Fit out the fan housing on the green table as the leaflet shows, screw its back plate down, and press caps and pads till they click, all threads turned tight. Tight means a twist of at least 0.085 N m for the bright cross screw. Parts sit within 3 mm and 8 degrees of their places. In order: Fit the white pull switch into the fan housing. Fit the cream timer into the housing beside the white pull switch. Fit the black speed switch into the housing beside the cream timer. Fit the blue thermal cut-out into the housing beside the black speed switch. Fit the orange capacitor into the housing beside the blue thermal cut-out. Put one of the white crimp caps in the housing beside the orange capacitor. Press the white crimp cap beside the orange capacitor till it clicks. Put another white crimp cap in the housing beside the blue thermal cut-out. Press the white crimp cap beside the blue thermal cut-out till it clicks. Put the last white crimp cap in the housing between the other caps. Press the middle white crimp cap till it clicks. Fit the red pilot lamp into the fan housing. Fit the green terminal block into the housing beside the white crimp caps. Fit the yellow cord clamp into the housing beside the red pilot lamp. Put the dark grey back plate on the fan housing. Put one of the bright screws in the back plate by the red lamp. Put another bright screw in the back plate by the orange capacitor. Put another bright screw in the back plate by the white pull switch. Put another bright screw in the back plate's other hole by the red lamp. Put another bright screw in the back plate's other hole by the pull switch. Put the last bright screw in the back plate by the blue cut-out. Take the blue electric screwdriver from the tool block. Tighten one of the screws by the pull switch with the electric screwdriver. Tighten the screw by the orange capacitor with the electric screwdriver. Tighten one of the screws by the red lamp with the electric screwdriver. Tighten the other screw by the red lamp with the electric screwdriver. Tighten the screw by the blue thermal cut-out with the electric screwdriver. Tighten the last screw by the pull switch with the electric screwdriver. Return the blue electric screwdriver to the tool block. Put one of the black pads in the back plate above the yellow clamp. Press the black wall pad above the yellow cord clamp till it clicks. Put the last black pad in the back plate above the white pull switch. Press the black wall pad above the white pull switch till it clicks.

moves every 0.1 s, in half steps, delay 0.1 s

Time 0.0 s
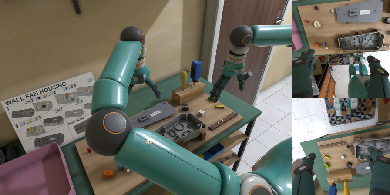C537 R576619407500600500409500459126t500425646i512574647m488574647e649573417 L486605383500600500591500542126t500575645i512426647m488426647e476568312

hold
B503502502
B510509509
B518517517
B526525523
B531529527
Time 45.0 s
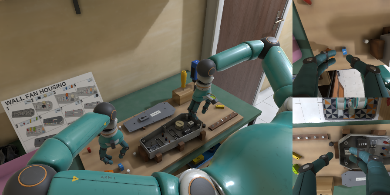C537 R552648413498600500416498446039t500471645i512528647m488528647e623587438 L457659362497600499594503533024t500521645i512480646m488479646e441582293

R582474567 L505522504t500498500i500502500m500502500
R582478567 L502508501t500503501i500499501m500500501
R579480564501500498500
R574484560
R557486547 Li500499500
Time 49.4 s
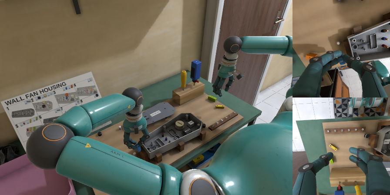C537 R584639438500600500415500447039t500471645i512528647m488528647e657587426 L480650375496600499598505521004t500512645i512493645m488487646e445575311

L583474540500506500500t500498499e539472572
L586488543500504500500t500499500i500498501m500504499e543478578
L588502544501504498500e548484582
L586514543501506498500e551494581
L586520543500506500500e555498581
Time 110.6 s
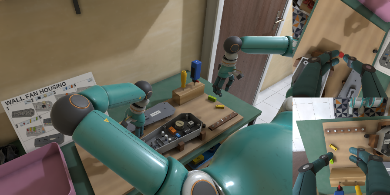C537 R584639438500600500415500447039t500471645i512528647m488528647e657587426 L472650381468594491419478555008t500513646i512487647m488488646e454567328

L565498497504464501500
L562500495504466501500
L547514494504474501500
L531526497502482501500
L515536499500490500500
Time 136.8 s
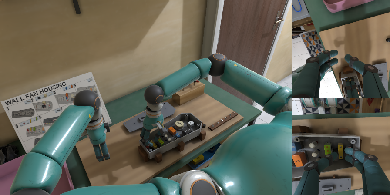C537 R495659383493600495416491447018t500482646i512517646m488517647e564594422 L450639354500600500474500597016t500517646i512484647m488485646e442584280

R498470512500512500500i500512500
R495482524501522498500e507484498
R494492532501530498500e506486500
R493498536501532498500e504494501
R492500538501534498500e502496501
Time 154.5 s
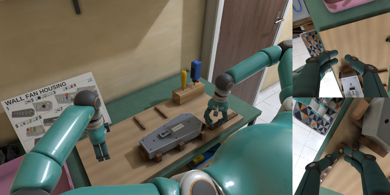C537 R570668414497600502408496538013t500484646i512514647m488514647e641591435 L450639354500600500474500597016t500517646i512484647m488485646e442583280

R498510499
R500504500
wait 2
Rt500505500i500495500m500495500
hold
Ri500495500m500495500
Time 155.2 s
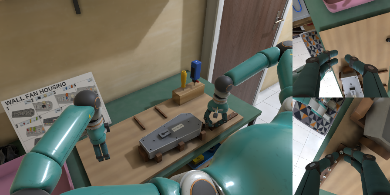C537 R570671414497600502408497538009t500486645i512513647m488512647e640592435 L450639354500600500474500597016t500517646i512484647m488485646e442583280

Rt500505500i500495500m500494500
Rt500504500i500495500m500494500
Rt500501499i500498499m500499499
Rt500500499
hold
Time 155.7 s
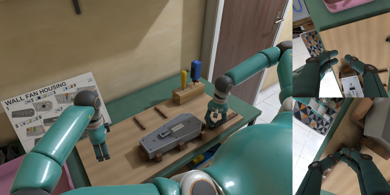C537 R570671414497600502408496538001t500489645i512509647m488506646e640592435 L450639354500600500474500597016t500517646i512484647m488485646e442583280

hold
hold
hold
R500498500
R500492500
R500486500
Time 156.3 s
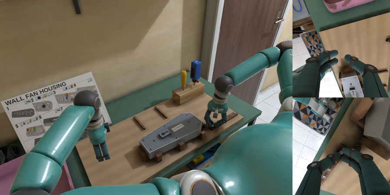C537 R570671414497600502408496538003t500489645i512509647m488508646e640592435 L450639354500600500474500597016t500517646i512484647m488485646e442583280

R500480500i500499500
R500470500
R499460502
R499452502e504476489
R498446499e504474489
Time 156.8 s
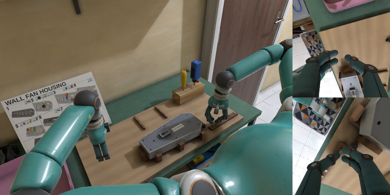C537 R570664414497600502408496538003t500489645i512510647m488508646e642589434 L450639354500600500474500597016t500517646i512484647m488485646e442583280

R487448495e491476495
R472454489
R445468482
R420482474
R407490469
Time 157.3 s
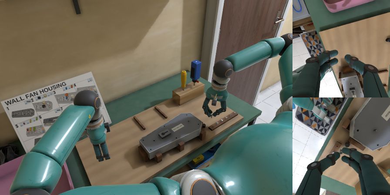C537 R564651412497600502408496538003t500489645i512510647m488508646e636583434 L450639354499600500474500597016t500517646i512484647m488485646e442583280

R403490468e389484505
R405492469e393484496
R408492467e397488489
R405494469
R405496469
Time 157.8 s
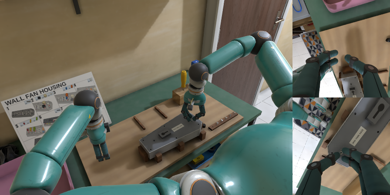C537 R538648404497600502408497538003t500489645i512510647m488508646e605579435 L450639354499600500474500597016t500517646i512484647m488485646e442583280

R407500469
R408502467i500498499e409504468
R406504467e412506463
R407504469e415508458
R407506469e418512452
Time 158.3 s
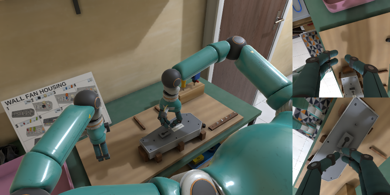C537 R511648395497600502408497538003t500489645i512509647m488508646e579580427 L450639354499600500474500597016t500517646i512484647m488485646e442583280

R407504469
R415504470
R428506475
R454516485
R481520493
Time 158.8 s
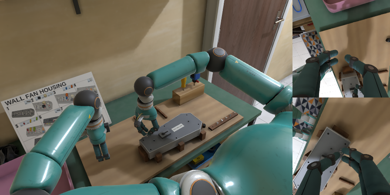C537 R489649387497600502408497538003t500489645i512509647m488508646e558585413 L450639354499600500474500597016t500517646i512484647m488485646e442583280

R494514498
hold
hold
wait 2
R499502502
R497504501501502503500
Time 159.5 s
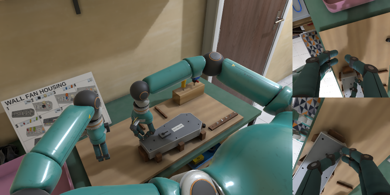C537 R485653386497600502408496538003t500489645i512509647m488508646e556587411 L450639354500600500474500597016t500517646i512484647m488485646e442583280

hold
R500502500
R500504500
R499508502
R499508502
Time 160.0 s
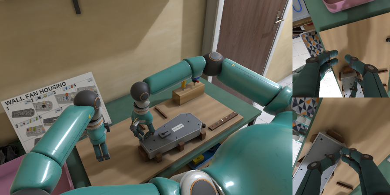C537 R485653386496600502408495539003t500489645i512509647m488508646e556587412 L450639354500600500474500597016t500517646i512484647m488485646e442583280

R502506501
R502504501
R500504500
hold
hold
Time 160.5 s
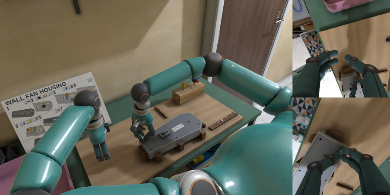C537 R485655386496600502408495539003t500489645i512509647m488508646e556588412 L450639354500600500474500597016t500517646i512484647m488485646e442583280

hold
R500502500i500499500
R500504500t500499500i500499500
Rt500498500i500502500m500502500
Rt500497500i500503500m500503500
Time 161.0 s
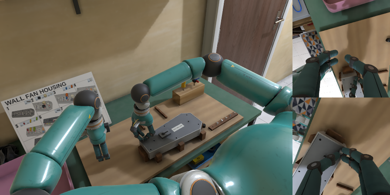C537 R485656386496600502408495539003t500489645i512510647m488508646e556589412 L450639354500600500474500597016t500517646i512484647m488485646e442583280

Rt500497500i500504500m500504500
R500498500t500498500i500504500m500505500
R500484500e503486497
R500472500m500503501e502480494
R500480500
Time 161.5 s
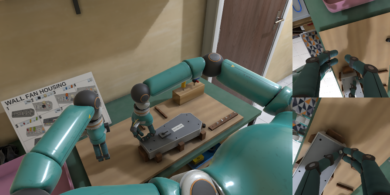C537 R485654386496600502408495539011t500485645i512514647m488513646e556588412 L450639354500600500474500597016t500517646i512484647m488485646e442583280

hold
hold
hold
R507488503
R521478508
